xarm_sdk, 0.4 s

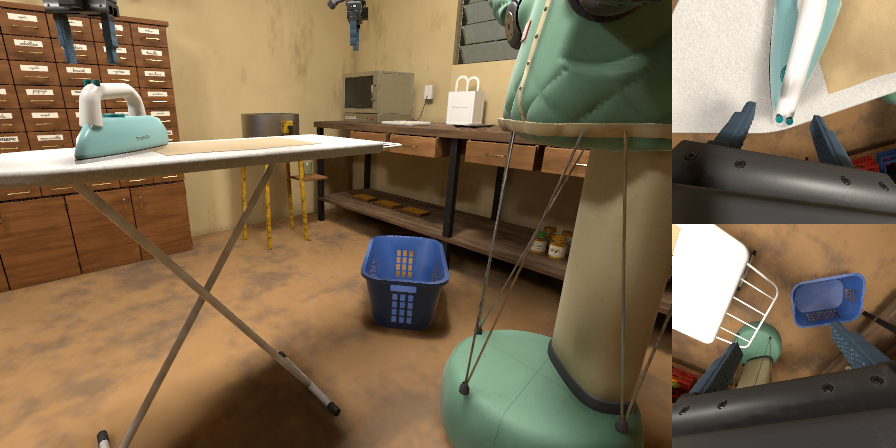R 597 -437 1181, 0 0 -100, 0 -100 0, 110. L 1050 271 1069, 0 0 -100, -99 -16 0, 68. Camera 484 986 981, 12 -94 -31, -99 -12 0
right.set_servo_cartesian([597.0, -437.5, 1181.1, -179.9, 0.1, 0.1])
right.set_gripper_position(850)
left.set_servo_cartesian([1050.0, 270.6, 1068.6, -179.9, 0.0, -80.8])
left.set_gripper_position(527)

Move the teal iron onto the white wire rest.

left.set_servo_cartesian([1050.3, 244.6, 1013.7, -180.0, 0.1, -80.6])
